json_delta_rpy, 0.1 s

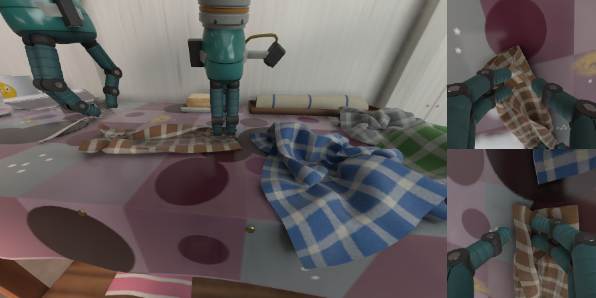R 462 40 831, 30 5 -95, -94 -17 -30, 22, tips 0 -20 146, 12 19 147, -12 19 147. L 429 253 870, 11 -5 -99, 96 -26 12, 22, tips 0 20 145, 12 -19 147, -12 -19 147. Base. Head 6 29. Camera 185 9 924, 87 9 -48, 10 -99 0

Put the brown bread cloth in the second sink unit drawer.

{"right": {"position": {"x": 1.0, "y": 0.6, "z": -0.5}, "rotation": {"roll": -0.1, "pitch": 1.1, "yaw": -0.5}}, "left": {"position": {"x": 6.2, "y": 5.1, "z": 4.9}, "rotation": {"roll": 0.4, "pitch": 1.4, "yaw": 3.2}}}
